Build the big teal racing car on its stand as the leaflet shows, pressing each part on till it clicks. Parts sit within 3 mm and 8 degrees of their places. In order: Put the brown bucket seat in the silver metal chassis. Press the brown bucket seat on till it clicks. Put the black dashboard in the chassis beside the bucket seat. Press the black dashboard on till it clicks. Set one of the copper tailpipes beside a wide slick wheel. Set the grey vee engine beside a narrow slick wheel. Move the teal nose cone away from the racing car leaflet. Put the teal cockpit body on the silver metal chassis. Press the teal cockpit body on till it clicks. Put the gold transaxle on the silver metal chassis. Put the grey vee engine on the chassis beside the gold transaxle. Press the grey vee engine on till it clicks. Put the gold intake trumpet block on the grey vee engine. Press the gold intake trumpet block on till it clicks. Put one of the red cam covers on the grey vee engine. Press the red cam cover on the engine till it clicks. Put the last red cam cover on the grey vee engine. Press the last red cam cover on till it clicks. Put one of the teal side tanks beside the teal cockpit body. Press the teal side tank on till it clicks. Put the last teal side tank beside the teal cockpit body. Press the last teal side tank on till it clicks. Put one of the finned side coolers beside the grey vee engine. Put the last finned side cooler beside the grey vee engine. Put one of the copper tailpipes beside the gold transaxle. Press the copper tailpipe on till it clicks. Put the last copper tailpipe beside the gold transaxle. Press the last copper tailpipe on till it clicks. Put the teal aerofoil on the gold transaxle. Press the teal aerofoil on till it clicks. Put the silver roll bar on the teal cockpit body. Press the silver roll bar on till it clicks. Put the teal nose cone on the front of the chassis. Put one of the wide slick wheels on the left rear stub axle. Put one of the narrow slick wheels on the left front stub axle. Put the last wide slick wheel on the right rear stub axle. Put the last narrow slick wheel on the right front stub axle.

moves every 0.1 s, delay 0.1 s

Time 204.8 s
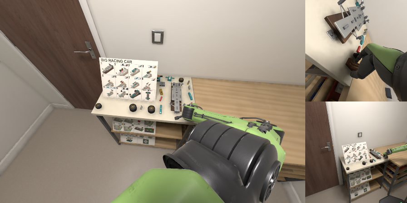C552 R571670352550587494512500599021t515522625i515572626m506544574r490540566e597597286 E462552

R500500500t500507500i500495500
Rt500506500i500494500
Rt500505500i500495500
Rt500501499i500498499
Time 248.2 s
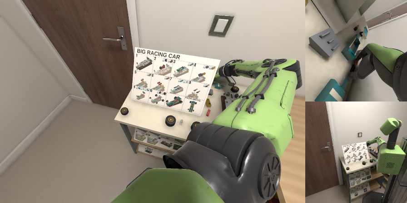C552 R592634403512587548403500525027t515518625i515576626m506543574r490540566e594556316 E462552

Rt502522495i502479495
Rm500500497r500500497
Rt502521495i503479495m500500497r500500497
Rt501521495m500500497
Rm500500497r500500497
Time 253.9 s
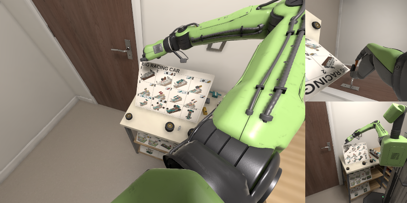C552 R492583385463566566411496454025t515521624i515575625m506545563r490543556e579521322 E462552

B470499541
B483500522
R500502503
R500502503
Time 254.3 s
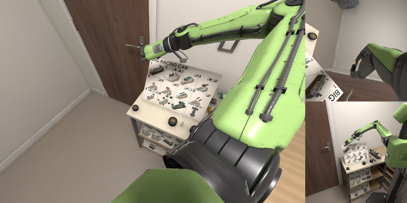C552 R492582386463565566411496455025t514521624i515575625m506545563r490543556e579521323 E462552

hold
hold
hold
hold
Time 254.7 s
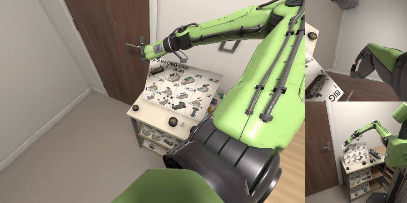C552 R492583386463565566411496454025t514521624i515575625m506545563r490543556e579521323 E462552

hold
R501511497499500500500t503521495
R503523493498500499500
R505537488496501499500
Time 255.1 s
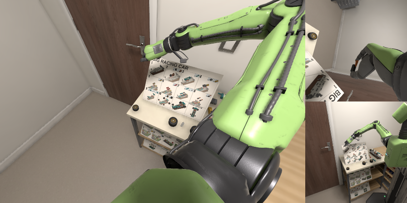C552 R492586385463566565411495454025t515521624i515575625m506545563r490543556e580523323 E462552

R506545484495501498500
R508548481495502498500
R509547479495502498500
R510546477494502498500
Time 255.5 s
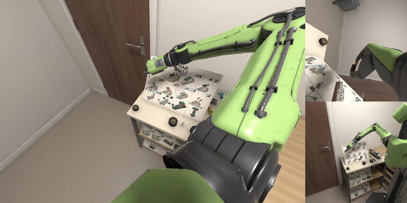C552 R495604378466571562410495457025t515521624i515575625m506545563r490543556e583533324 E462552

R511545475494501497500
R511543474494502497500
R512541472495502497500
R513540470495502497500
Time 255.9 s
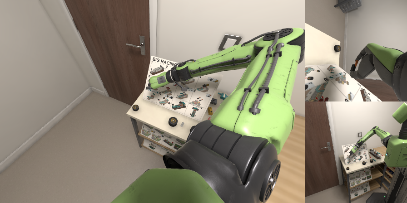C552 R500623367470577557409494460025t515521624i515575625m506545563r490543556e587543323 E462552

R515539468494502497500
R515537467494503497500
R516534467495503496500
R514528469495502496500
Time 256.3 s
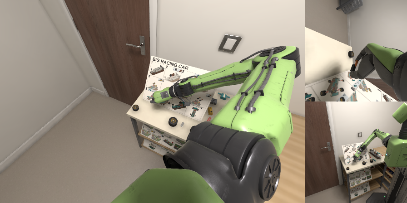C552 R507639354475582552407495463025t515521624i515575625m506545563r490543556e591552319 E462552

R512523474496501497500
R509517480497501498500
R507512485497501498500
R503505492
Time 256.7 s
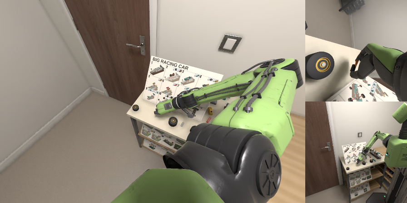C552 R512648344479585548406497465025t515521624i515575625m506545563r490543556e594556316 E462552

R501501497
hold
R500500500
hold
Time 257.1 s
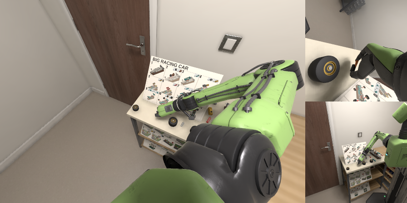C552 R512649342480586547406497466025t515521624i515575625m506545563r490543556e594556316 E462552

R500505500e501507499
R499513500e501514499
R499519500e500520500
R499518501e500519500
R499512501e500513500
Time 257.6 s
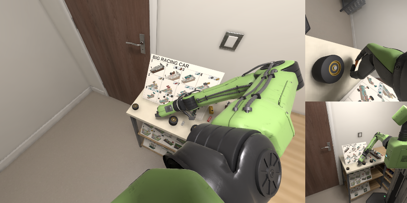C552 R512649342480586547406497466025t515521624i515575625m506545563r490543556e594557316 E462552

hold
hold
hold
R501501500
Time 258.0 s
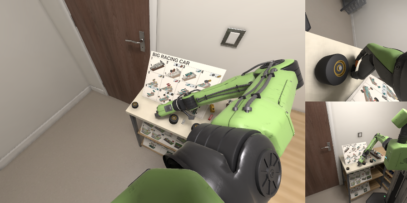C552 R512649343480586547406498466025t513520624i515575625m506545563r490543556e594556316 E462552

hold
R500500500
hold
hold
R500500500
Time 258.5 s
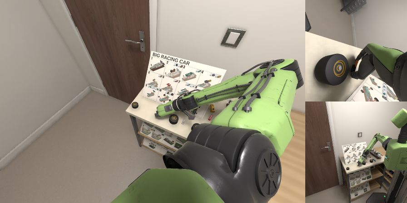C552 R512649343481586547406498466025t513520624i515575625m506545563r490543556e594556316 E462552

Rt503514498i501487498
Rt501503500i500497500
Rt500499500i500501500
Rt500498500i500502500
Rt500496500i500503500
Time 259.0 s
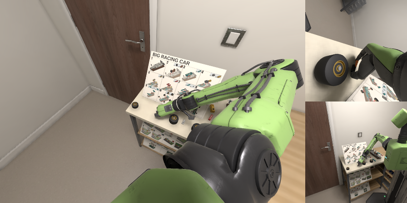C552 R512649342480586547406498465028t513519624i515577626m506545563r490543556e594556316 E462552

Rt500493500i500504500m500500501r500499501
Rt501492500i500505500m500499505r500498505
Rt502492500i500503500m500500506r500497507
Rt503494500i500501500m500500506r500498507
